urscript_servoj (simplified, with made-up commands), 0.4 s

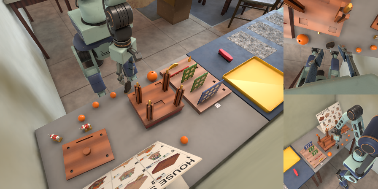R joints 3 22 0 136 -3 24 -26, 348 -23 100, -4 -2 -100, 43 -90 0, 61. Torso joints 382. Base. Camera 804 -210 629, -50 29 -81, 54 84 -4
servoj([0.0471, 0.3924, -0.0054, 2.3712, -0.0543, 0.4203, -0.4508])
rq_move(142)
set_torso([0.382])
set_base([0.000, 0.000, 0.0000])

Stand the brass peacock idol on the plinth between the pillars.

servoj([0.0414, 0.4223, -0.0081, 2.3839, -0.0673, 0.3797, -0.4518])
